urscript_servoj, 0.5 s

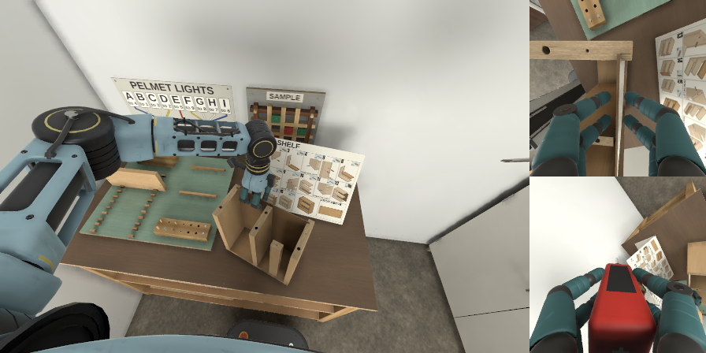R joints 144 105 -92 131 -85 101 67, 366 -401 628, 63 1 -78, -60 65 -48, 33, tips 19 -23 130, 19 26 130, -19 24 130, -19 -25 131. L joints 86 25 -105 89 89 -77 -136, 459 79 275, -8 4 -100, 93 -36 -9, 17, tips 19 16 131, 19 -17 131, -19 -16 131, -19 16 131. Torso joints 923. Base. Head 8 52. Camera 129 8 816, 61 9 -79, 14 -99 0
servoj([2.5089, 1.8248, -1.6123, 2.2836, -1.4791, 1.7667, 1.1712]) # right
rq_move(179) # right
set_thumb([0.019, -0.023, 0.130]) # right
set_index([0.019, 0.026, 0.130]) # right
set_middle([-0.019, 0.024, 0.130]) # right
set_ring([-0.019, -0.025, 0.131]) # right
servoj([1.4934, 0.4324, -1.8263, 1.5610, 1.5613, -1.3507, -2.3756]) # left
rq_move(217) # left
set_thumb([0.019, 0.016, 0.131]) # left
set_index([0.019, -0.017, 0.131]) # left
set_middle([-0.019, -0.016, 0.131]) # left
set_ring([-0.019, 0.016, 0.131]) # left
set_torso([0.923])
set_base([0.000, 0.000, 0.0000])
set_head([0.1387, 0.9062])

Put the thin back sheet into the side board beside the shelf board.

servoj([2.4853, 1.8252, -1.5904, 2.2847, -1.4753, 1.7622, 1.1710]) # right
rq_move(212) # right
set_thumb([0.018, 0.014, 0.110]) # right
set_index([0.020, -0.028, 0.085]) # right
set_middle([-0.018, -0.029, 0.090]) # right
set_ring([-0.018, 0.029, 0.086]) # right
servoj([1.6264, 0.4732, -1.7522, 1.6341, 1.6710, -1.4798, -2.3623]) # left
rq_move(216) # left
set_ring([-0.019, 0.017, 0.131]) # left
set_base([0.000, 0.000, -0.0005])
